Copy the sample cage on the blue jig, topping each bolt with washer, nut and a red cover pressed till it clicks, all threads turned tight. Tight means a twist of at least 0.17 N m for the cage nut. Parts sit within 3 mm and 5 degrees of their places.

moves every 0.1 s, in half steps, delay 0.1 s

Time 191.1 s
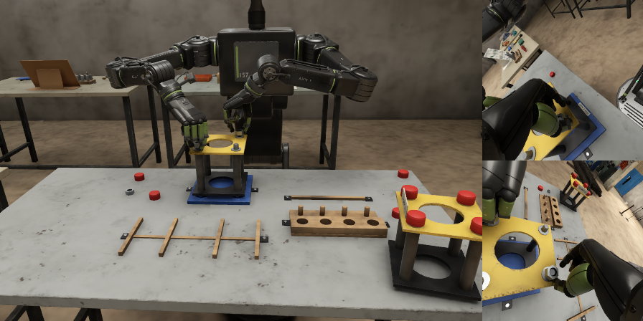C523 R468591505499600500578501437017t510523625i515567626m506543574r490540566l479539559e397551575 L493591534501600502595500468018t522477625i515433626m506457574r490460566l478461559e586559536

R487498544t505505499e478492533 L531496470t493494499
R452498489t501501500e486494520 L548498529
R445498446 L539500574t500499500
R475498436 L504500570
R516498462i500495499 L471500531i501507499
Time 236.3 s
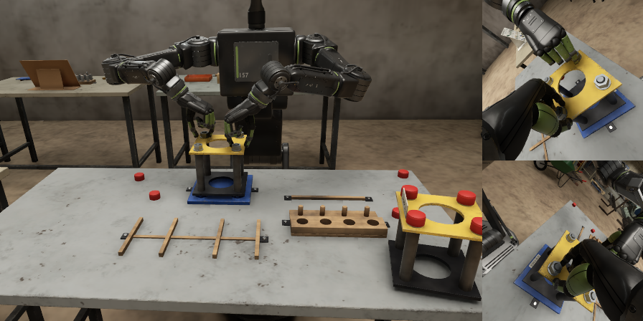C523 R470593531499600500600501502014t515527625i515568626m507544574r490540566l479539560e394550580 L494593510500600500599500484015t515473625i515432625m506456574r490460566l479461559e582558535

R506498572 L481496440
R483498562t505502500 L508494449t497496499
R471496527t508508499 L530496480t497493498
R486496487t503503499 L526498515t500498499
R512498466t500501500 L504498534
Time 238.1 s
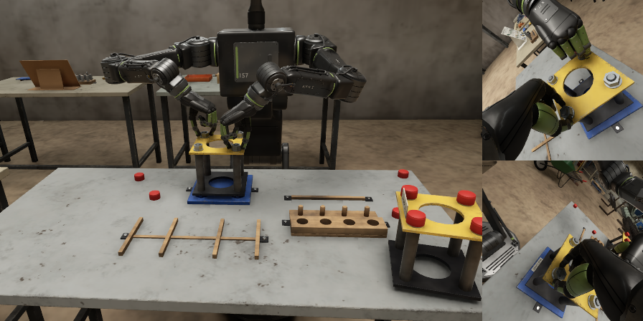C523 R469593536499600500600501501015t515526625i515567625m507544574r490540566l479539560e391549584 L493593505500600501599500484015t515474625i515433625m506456574r490460566l479461559e580558535

R502498500502484500500 L502500502500484502500e510496501
R500498500502470500500i500502500 L504500502500472502500
R502498502500454500500 L504500502500460500500
R502500504500458500500 L502500502500464500500
R502498502500478500500
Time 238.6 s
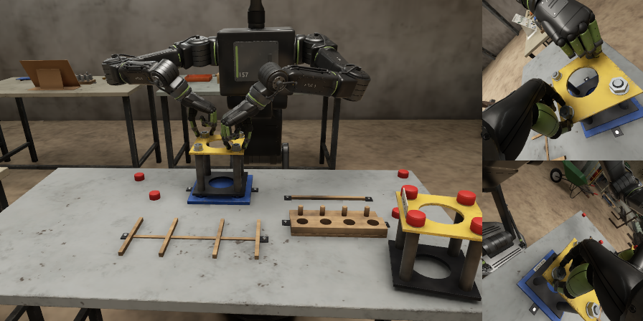C523 R469593535500600500596500527017t515525625i515569625m507544574r490540566l479539560e395550578 L493593505500600501600500507017t515476624i515431625m506456574r490460566l479461559e585558535

L502496502500496500500
hold
hold
R502496504500496500500t500506500i500495500 L504498502500496500500t500495500i500504500
R502496504498494500500 L504498502500492500500
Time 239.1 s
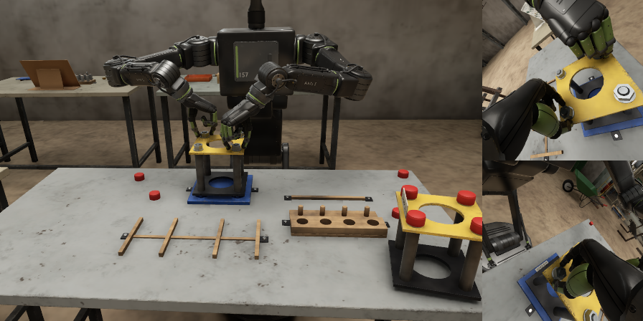C523 R469593535500600500595500532017t515525625i515569625m507544574r490540566l479539560e395551577 L493593505499600501599500512017t515476624i515431625m506456574r490460566l479461559e585558535

Rt500506500i500495500 Lt500495500i500504500
R502498502500498502500t500500499i500494500 Lt500496500i500505500
Rt500505499i500496499 Lt500501500
R502498502500502500500t501512497i502489497m500500498r500500498l500500498 L502498504500502500500t501494498i501506498m500500499
R502498502500514500500t502520494i503483494m500500497r500500497 L502498504500514500500t502486496i502513496m500500497r500500497l500500498
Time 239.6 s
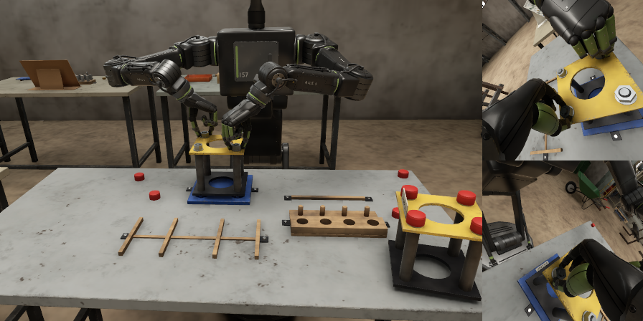C523 R469593535499600500594501535011t515528625i515564626m507544574r490540566l479539560e396551577 L493593505500600501599500515012t515472624i515435626m506456574r490460566l479461559e586557535

R502498502500528500500t502522493i503481493m500500497l501500497 L502498502500528500500t502480494i503519493
R502498504500548500500t502522493i503480493m500500497r500500497 L500498502500548500500m500500497r500500497l501500497
R502498504500564500500m500500497r500500497l501501498 L500498504500564500500i503519493m500500497r500500497
R502498504500562500500t504522493m500500497r500500497l500500498e477486541 L500498504500562500500t499481494m500500497l501499498
R502498502498552500500t506522493m500500497r500500497l500500498 L500498504500552502500m500500497r500500497l500499498
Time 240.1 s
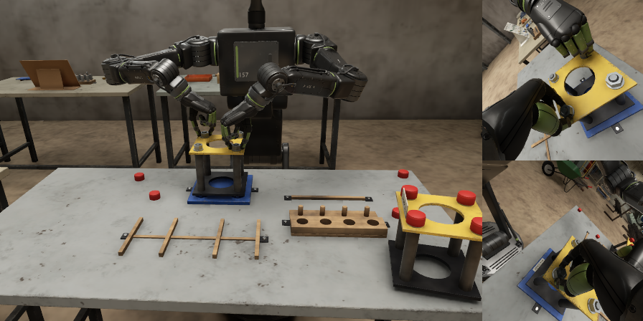C523 R469593536499600500600501497009t511530624i515563625m507544569r490540562l479540556e390549586 L493593505500600501597500477009t518470624i515436625m506456570r490460562l479461556e577558534

R504498502498538500500 L502498504500540502500
R502498502500528500500t509522493i503481493m500500497r500501497l500501498 L503498506500528500500t495481494m500500497r500499497l500500498
R502498502500516500500 L503498506500516498500
Rt511522493m500500497r500501498l500501498 Lm500500497r500499498l500499498
L502498504
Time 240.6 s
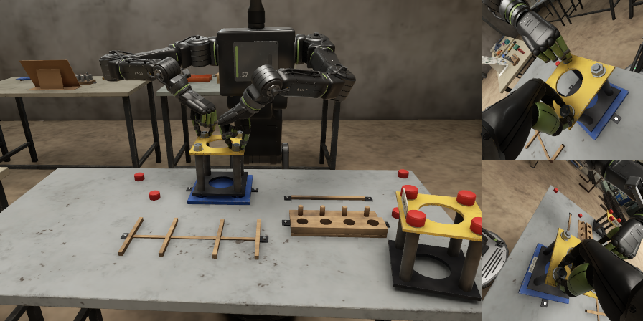C523 R469593536500600500596500470008t509530624i517562625m507544565r490541558l479541553e388548589 L493593505500600501588501452009t520470624i515436625m506456566r490459558l479460553e571557534

Rt512522493m500501498r499501498l500501498 Lt493481493m500499497r500499498
R502498502500502500500t513526491i502478491 L502498504500502500500t494478492i504523492l500499499
R502498502500514500500t514531488i504474489r499501499 L502498504500512500500t494473489i505527488r500499499
R502498502500528500500i505474488r500501500 L502498504500526500500t494472488i505529487r500498499
R502498502500544500500t514532487 L500498504498542500500
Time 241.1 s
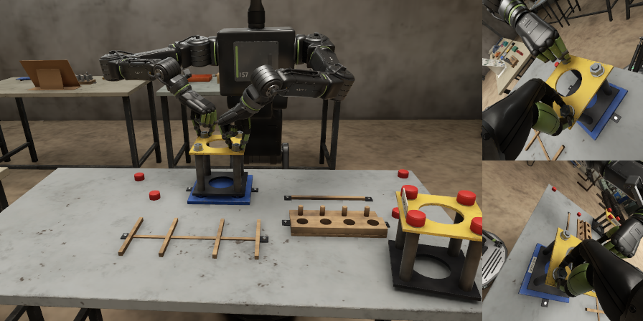C523 R469593536500600500593500464009t510530624i515562625m507545563r490542556l478542551e388547591 L493593504500600501585501447009t520469624i515436625m506455563r490458556l478458551e568556534

R502498502500554500500r500501500 L500498504498550500500t493473489
R502498502500550500500 L503498506500546498500
R502498502500536500500 L503498506500534498500
R500496500500520500500t519532487i505475489 L505498506500518498500
R500496500 L505498506500508500500t489472488
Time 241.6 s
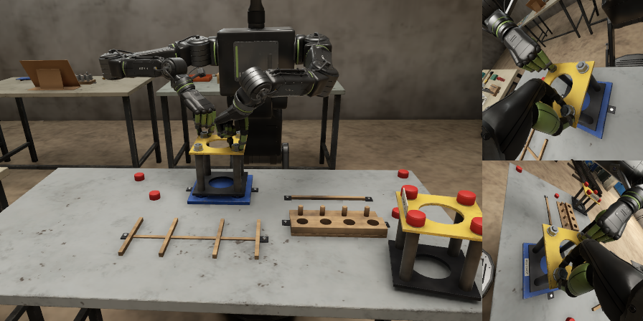C523 R470593536501600500574500433008t506530624i515561625m507545563r490543556l478542551e387547592 L492593504500600501562501422009t523470624i516436625m506455563r490457556l478458551e557552534

hold
Rt521533486
Rt516525491i503481493 Lt495480493i503523491
R500498502498504502500t506509498i501493498 L504498504500504498500t496493498i501508498
R500498502500506502500t500499500i500501500 L504498504500506498500t500501500i501499500
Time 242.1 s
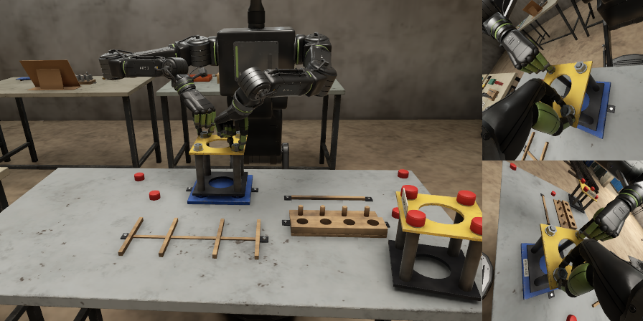C523 R470593536500600500573500432009t506530624i516562625m507545563r490543556l478542551e387547592 L492593505499600501561501421010t523470624i515436625m506455563r490457556l478458551e557552534

Rt500497500i499503500 Lt499503500i501497500
R500494500500502500500t501495500i499504500 L504496504t499505500i501495500
R500480500t505482500i499517500m500499505r500498503l500499504 L504480502t495517500i500483500m500501505r500502504l501502502
R500468500t507483500i500522499m500498507r500498506l500499503 L506466501t494518500i500483500m500501506l500501503
R489472495t506488500i500515499m500498507r500500505l501498505 L523474505498498500500t494512500i499490500m500500506r500502507l501502506e527488493
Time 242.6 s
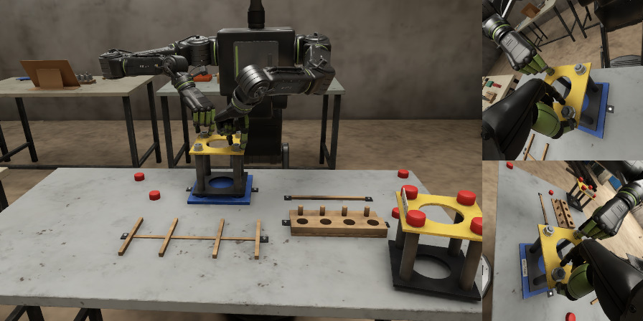C523 R469590536500600500572500431032t510515624i515579625m507544567r490541559l478541553e387546592 L493589505500600501559501419032t519485625i516420626m506456567r490458559l478460553e556550534

R474486487500498500500t504497500i500503500m499500506r500500502l500500503 L546492511500496500500t496504500m500500506r500500504
R453500473500496500500m499500505r500500502l500500503 L574508516500492500500t498500500m500500505r500500502l500500503
R431510462500494500500r500500502l500500503 L593516521500492500500t499499500m500501504r500500502l500500502
R423524457500494500500t501500500r500500502l500500502e493498523 L601518523500490500500l500500502
R421536457500494500500r500500502 L603520522502490500500m500500501
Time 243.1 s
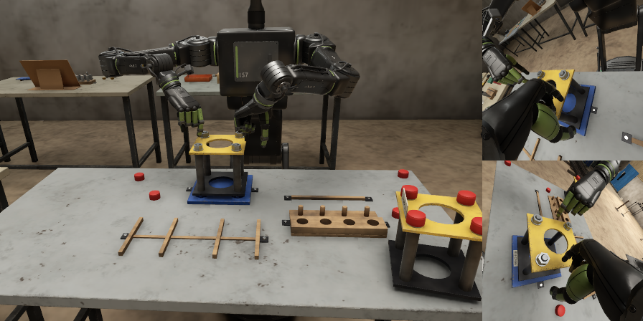C523 R455591527500600500575500433036t514511624i515582625m506543574r490541563l478540558e385545598 L512591509500600500564500423037t515488624i515418626m506457574r490459564l478461558e581556534

R431552460500494500500l501500501 L603520522502490500500r500500502e604520528
R442568464500492502500r500500502 L603520522502488500500e603512534
R450576468498492502500r500499501 L603520522500488500500
R452578467498490500500r500499501l500499501 L603522522500486500500r500501501
R452578467498490500500 L601522523502486502500
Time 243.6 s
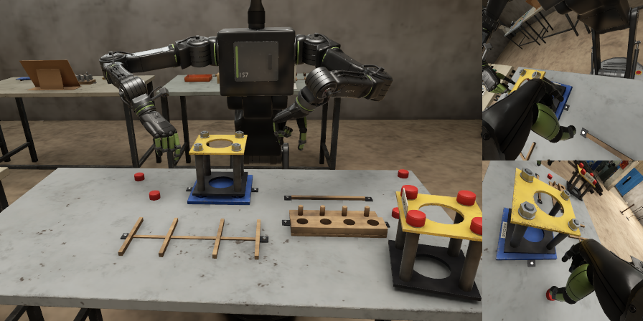C523 R439610516500600501579500439036t515511624i515582625m506543574r490541566l479540559e386550596 L539597515500600500573500431037t515488624i515418626m506456574r490459566l478460559e608561545

R452576469498490502500 L601522525502486502500
R459566477498490502500 L601522523500484500500
R470550481500492500500 L601522523500482500500
R483528490 L603524524502482500500
L601526523500484500500e560484566
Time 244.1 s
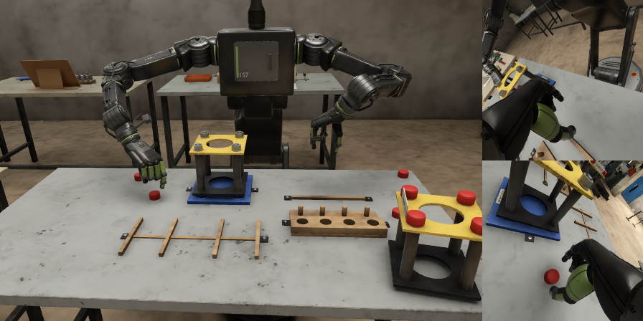C523 R429626510501600501583500445036t515511624i515582625m506543574r490540566l478539560e389558591 L566604521499600501582501443037t515488624i515418626m506456574r490460566l479460559e629562563

R502498502498500502500 L599528523500484500500e554478564
L599528523500482498500
L599528521500482500500
L599528521500484500500
L599530523502484500500
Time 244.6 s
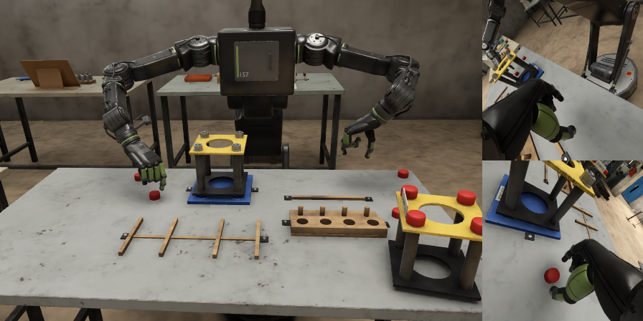C523 R429626510500600500583500445036t515511624i515582625m506543574r490540566l478539560e389558591 L593612526499600500590501457037t515488624i515418626m506456574r490460566l479460559e641556580

L599528521500484500500
L597528521500484500500
L599530521500484498500
L599530523500486498500
R498498502 L595530521500486500500
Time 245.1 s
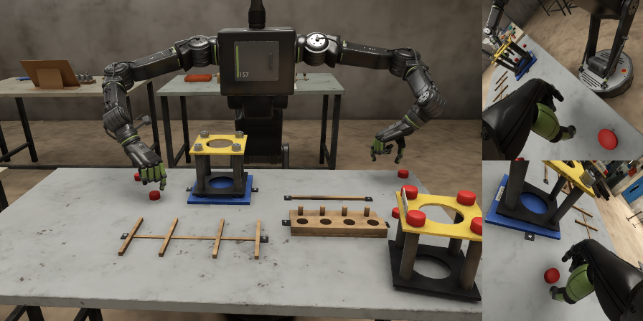C523 R429626510500600500583500445036t515511624i515582625m506543574r490540566l478539560e389558591 L620621532499600501596501471037t515488624i515418626m506456574r490460566l479460559e646551591

L581526519500488500500
L562522515500492498500
L535512510500496498500
hold
hold
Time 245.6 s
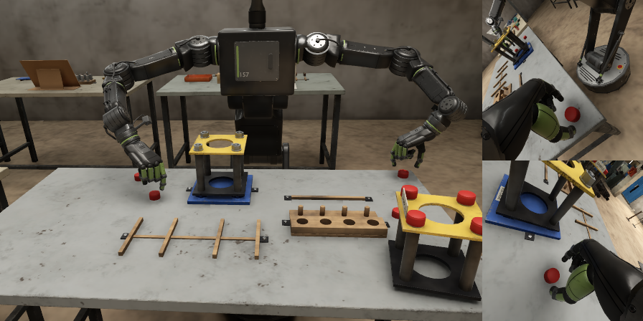C523 R429625510500600500583501445036t515511624i515582625m506543574r490540566l478539560e389558591 L634626535499600500597502477037t515488624i515418626m506456574r490460566l479460559e646551593

hold
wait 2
R498498502 L498498502
L496498502
R496498502
hold
